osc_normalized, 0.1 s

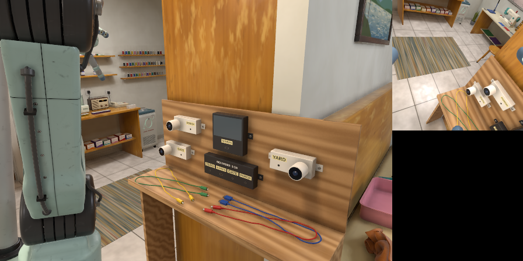R 240 319 1417, 59 72 -38, 74 -67 -11, 142, tips 0 -82 147, 71 41 147, -71 41 147. Base. Camera -171 -484 1393, 72 64 -27, 66 -75 -3

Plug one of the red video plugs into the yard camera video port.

[0.000, 0.000, 0.000, 0.000, 0.000, 0.000, -1.00, 0.000, 0.000, 0.000, 0.000, 0.000, 0.000, 0.000, 0.000, 0.000, 0.070, 0.033, -0.013]
